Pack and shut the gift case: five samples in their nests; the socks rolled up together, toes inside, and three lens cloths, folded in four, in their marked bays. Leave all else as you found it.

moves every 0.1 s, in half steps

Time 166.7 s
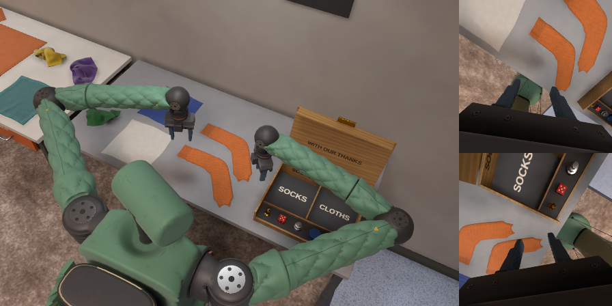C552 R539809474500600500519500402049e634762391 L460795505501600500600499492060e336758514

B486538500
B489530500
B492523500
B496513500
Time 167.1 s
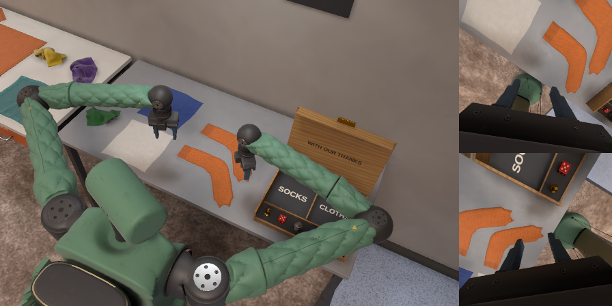C552 R526809475500600500519500402049e620762391 L446795506500600500600500492060e322758515

hold
hold
hold
hold
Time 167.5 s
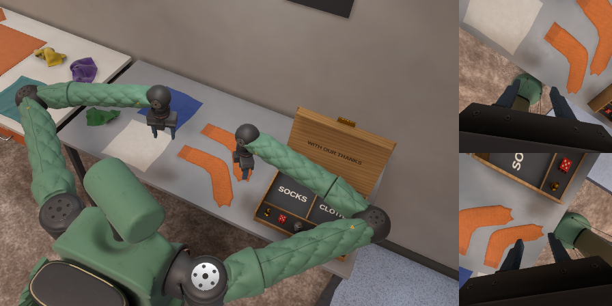C552 R525809475500600500519500402049e619762392 L445795506500600500600500492060e321758516

hold
hold
hold
hold
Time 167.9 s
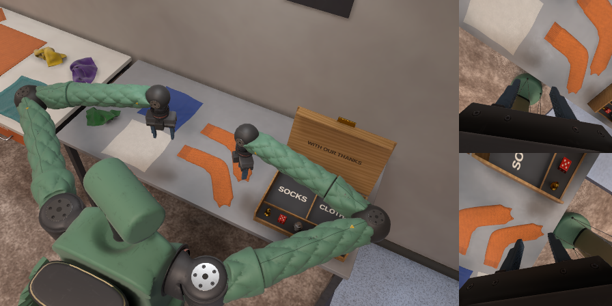C552 R524809475500600500519500402049e619762392 L444794506500600500600500492060e320758515

hold
hold
R500502502 L506504509500502500500
R500508510 L515512521500504500497
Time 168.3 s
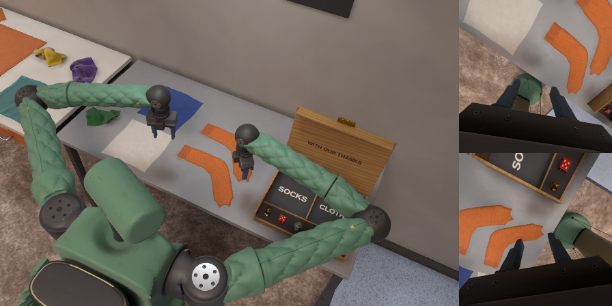C552 R525809475500600500519500402049e619762392 L445795507500600500600500491060e321758516

R502516520500502500500 L524524538500508500500
R503520526 L533532552502510500500
R504524530500502500500 L539536561502510500500
R505526532500504500497 L542538567500512500496e545522521
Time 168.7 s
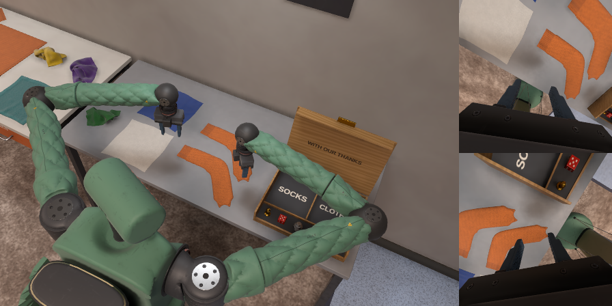C552 R525814481500600500518500402049e618765395 L452802518500600500599500485057e327762519

R505528532 L542540567500512500500e547520521
R503526532502502500500 L543540569502512500500e549520520
R503526532502502500500 L544542566502512500500e551520520
R505526532 L542538567502512500496e553522520
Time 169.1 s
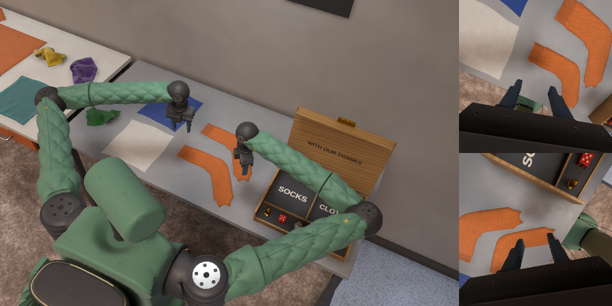C552 R526820488500600500515500401046e616768400 L461811532500600499597500477053e335765522

R505528534500504500500 L543540569502512500500e555524519
R503526534500504500497 L543538569502512500500
R503528532 L544542566502514500500
R505526532502502500500 L542540567502512500496
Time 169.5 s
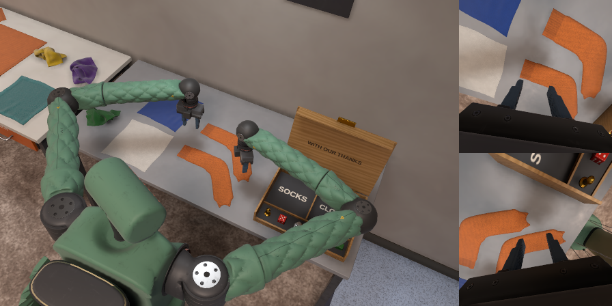C552 R527826496500600499513499401043e614771404 L470820547500600499595500468049e345769525

R503526532 L542540567502512500500
R503526532500504500500 L543540569502512498500
R504524530 L542538567502512498500
R504524528502502500497 L542538567502512500495
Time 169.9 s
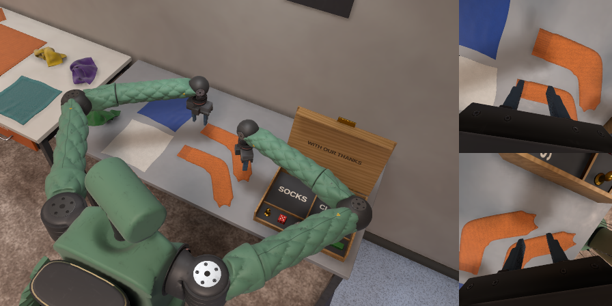C552 R528832503500600499511499401043e612774408 L479829562500600499592500460045e356774528

R501528526502502500500 L542544567502514500500
R501532524500504500500e485516526 L540550563502514500500
R503546526 L533558552502510500500
R504560528 L527564539502506500500
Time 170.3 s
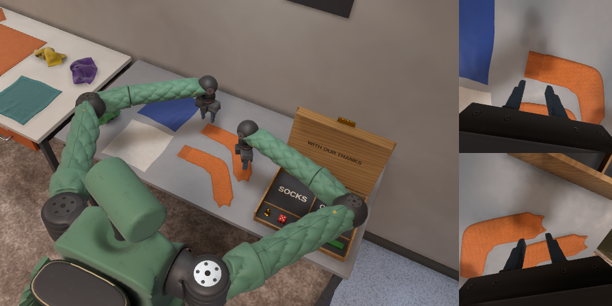C552 R529838508500600499509499400040e610777412 L486838574500600500588500452040e368778529

R500572518502500500500 L515572523e543536499
R499568506 L504568507
R500554498 L500554498
R500534498 L499534496
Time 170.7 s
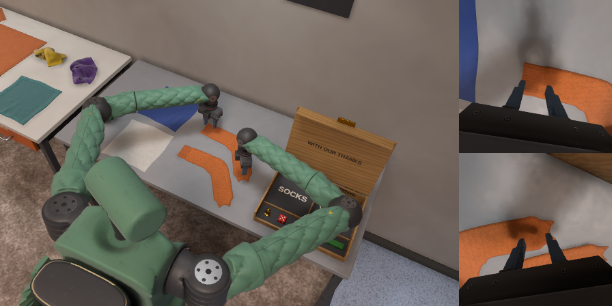C552 R529854511500600500509500400040e608784413 L489854578500600500587500450040e372784529

R498516498 L500514498
hold
hold
R500496498
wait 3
R498496498
hold
hold
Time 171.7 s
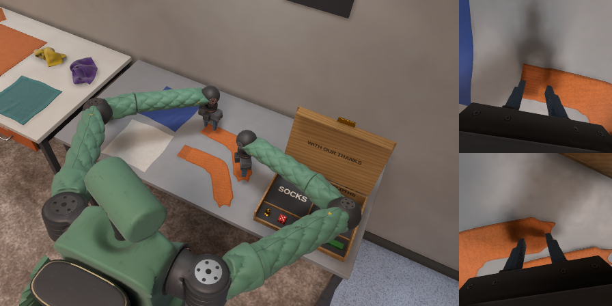C552 R529857511500600500509500400040e608785413 L489856578500600500587500451040e373785529

hold
R498500500 L500500498
R498502500 L500502498
R500506498 L500506498
R500508498 L498506498
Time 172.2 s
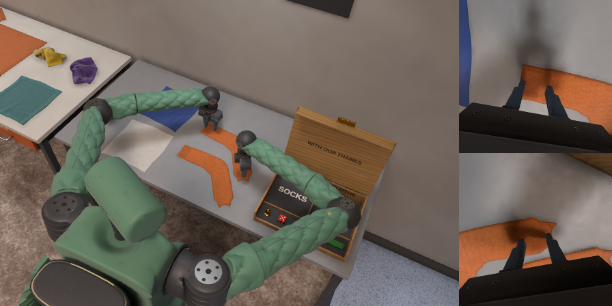C552 R529858511500600500509500400040e608785414 L489858578500600500587500450040e373786529

R500510498 L498510498
R498510498 L498510498
R500510498 L500510498
R500510498 L500508498
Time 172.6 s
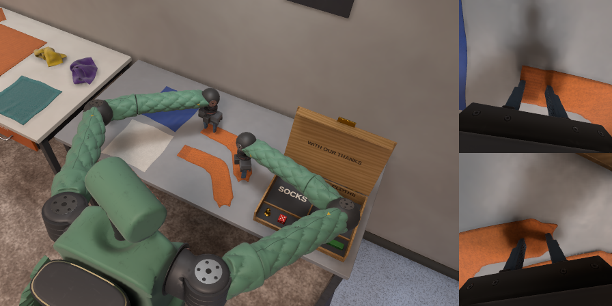C552 R529861511500600500509500400040e607787414 L489860578500600500587500450040e373787529

R500506498 L500506498
R500504498 L500502498
hold
hold
R500502498500500500495 L498500498500500500495
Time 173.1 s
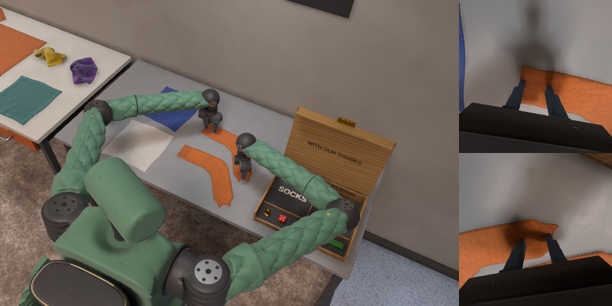C552 R529861511500600500509500400040e607787414 L489861578500600501587500450040e373787529

hold
R500500498500500500494 L498498498500500500494
R500500498498500500495 L500498498500500500495
hold
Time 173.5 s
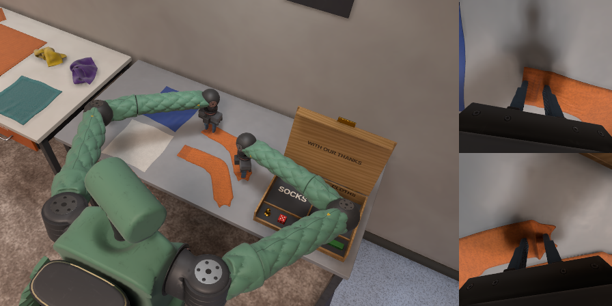C552 R529861511500600500509500400031e607787414 L489861578500600501587500450031e373787529

hold
R499500496500500498496 L498498498500500500496
hold
R500500498500500500500
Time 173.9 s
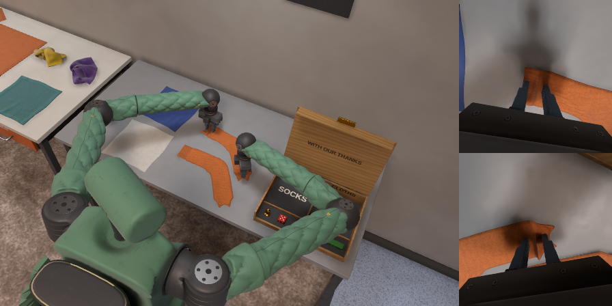C552 R529861511500600500509500400027e607787414 L489861578500600500587500450027e373787529

hold
R500500498500500500495 L498500498500500500495
hold
hold
hold
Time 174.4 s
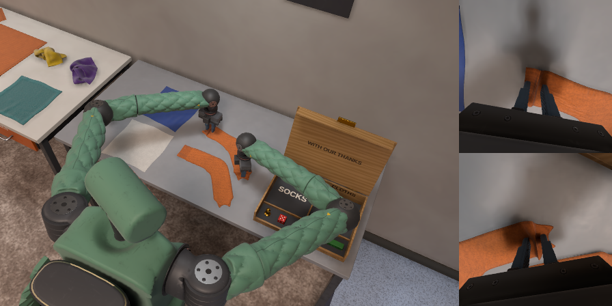C552 R529861511500600500509500400022e607787414 L489861578500600500587500450022e373787529

R500500498500500500496 L498498500500500500495
hold
hold
L500500498
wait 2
R500502498500500500495 L498498498500500500496
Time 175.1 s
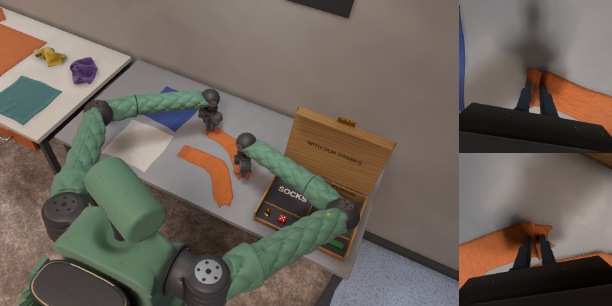C552 R529861511500600500509500400018e607787414 L489861578500600500587500450017e373787529

hold
hold
hold
hold
hold
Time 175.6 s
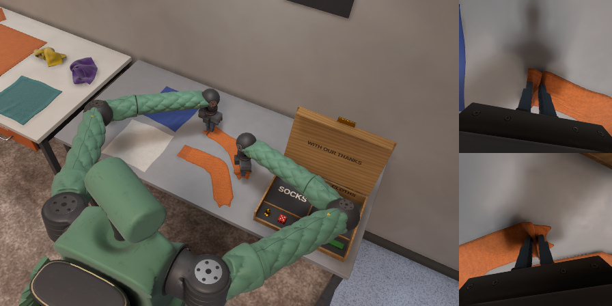C552 R529861512500600501509501400013e607787414 L489861578500600500587500450013e373787529

R499500496500500498496 L500500498500500500496
hold
R500502498498500500497
hold
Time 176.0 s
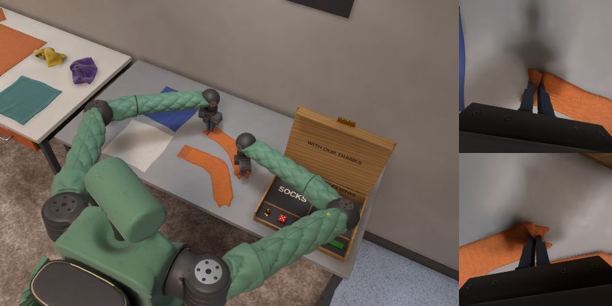C552 R529861511500600500510500400005e607787414 L489861578500600500587500450009e373787529

L498500498500500500497
hold
hold
R500500498500500500496
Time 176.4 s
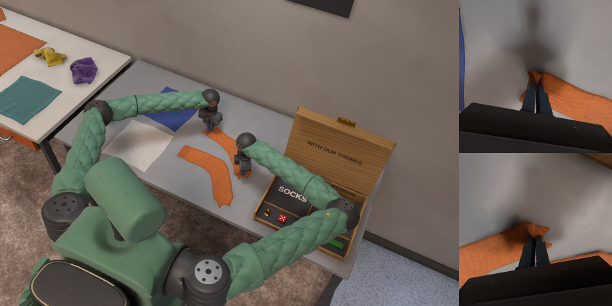C552 R529861511500600500509500400005e607787414 L489861578500600500587500450005e373788529

L500498500500500500497
hold
hold
L498498498
R499502496500500498504
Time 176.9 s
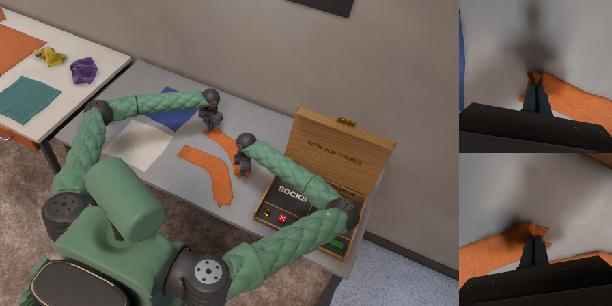C552 R529861512499600500509500400004e607787414 L489861578500600500587500450003e373788529

L498500498500500500504
R500500498500500500500
hold
hold
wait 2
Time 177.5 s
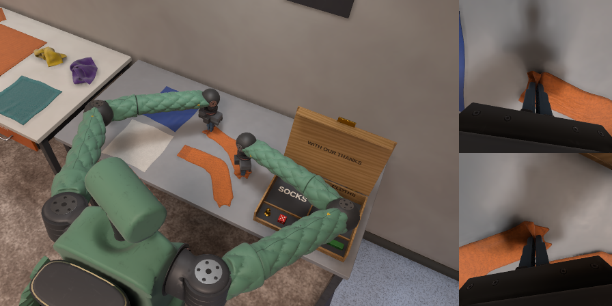C552 R529861511500600500509500400004e607787414 L489861578500600500587500450004e373788529

R498494498 L500490498
R498484498 L501482496
R496470501 L503468495
R495456503 L505456493
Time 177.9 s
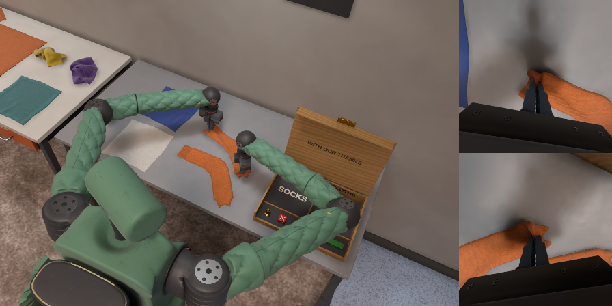C552 R529857512500600500509500400004e607786414 L490857578500600500587500450004e373786529

R493448504 L504448491
R492446502 L504446489
R494444499e496476511 L505444487
R497448495 L506448480
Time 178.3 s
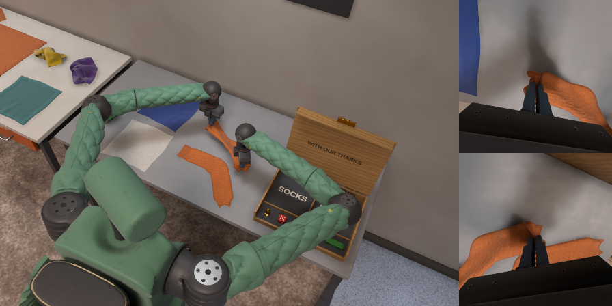C552 R527846512500600500509500400004e607781415 L491846576500600500587500450004e373781530

R500452488 L505452473500498500500
R502456481500498500500 L503454467500496500500
R505458474500496500500 L500458461500496500500
R506462468500494500500 L499464457500496500500
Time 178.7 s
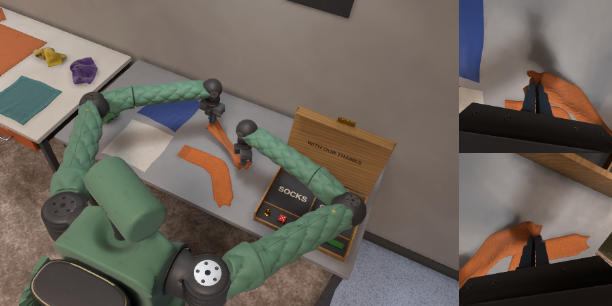C552 R528838508500600500511500401004e609776413 L492838569500600500588500452004e371777530

R509466465500494500500 L497466454500496500500
R509470463500494500500 L497468454500494500500
R509474465 L497472456
R506478470500496500500 L498478462498496500500
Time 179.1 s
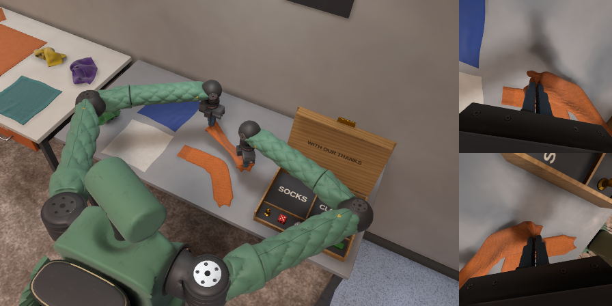C552 R530832501500600500515500401004e613774407 L491832560500600501589500455004e368775530

R506482478 L498482472
R503486483 L498486480
L500492488
hold
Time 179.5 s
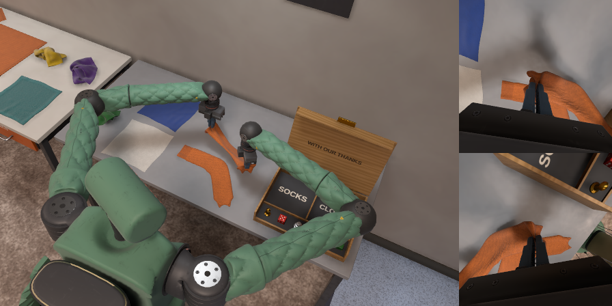C552 R531831499500600500516500401004e614773404 L491830556500600500590500456004e367774530

hold
R498496498
R498496498500498500500
L498496498
hold
L496496499
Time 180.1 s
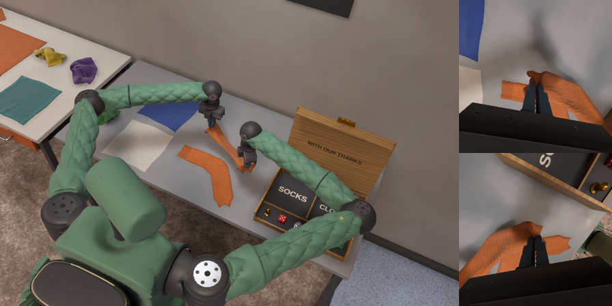C552 R531830499500600500516500401004e614773404 L491830556500600500590500456004e367774530

hold
hold
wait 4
R495500495 L495500495
R490502492 L490502492
